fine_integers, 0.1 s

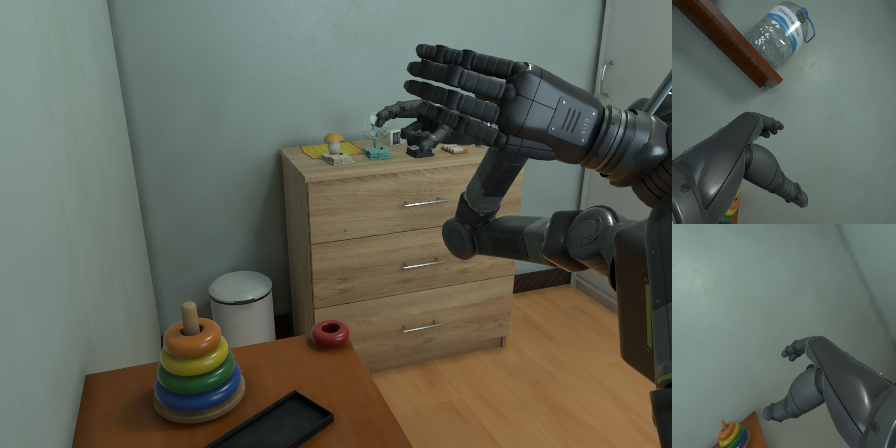R 374 -375 269, 90 39 -19, 44 -83 35, 83, tips 15 -1 125, 23 96 126, 6 98 126, -10 40 65, -21 39 59. L 463 -33 396, 44 -89 11, -81 -45 -38, 96, tips 15 12 123, 21 -106 124, 4 -106 125, -13 -107 122, -28 -104 102. Camera 741 492 466, -25 -90 -36, -96 28 -3
37433,-37513,26945,-22226,-9067,-19767,8281,1522,-82,12529,2343,9603,12590,600,9796,12558,-972,4025,6516,-2098,3928,5896,46261,-3350,39602,13160,-12306,18954,9600,1501,1195,12310,2112,-10563,12425,397,-10616,12531,-1257,-10692,12153,-2815,-10436,10223

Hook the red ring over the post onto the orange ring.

40869,-34452,23929,-23534,-9522,-17432,8812,1521,-464,12499,2363,9828,12564,600,9896,12558,-974,4001,6664,-2089,3922,6042,46251,-3345,39612,13146,-12302,18968,9600,1501,1195,12310,2112,-10562,12425,397,-10616,12531,-1257,-10692,12153,-2815,-10436,10223
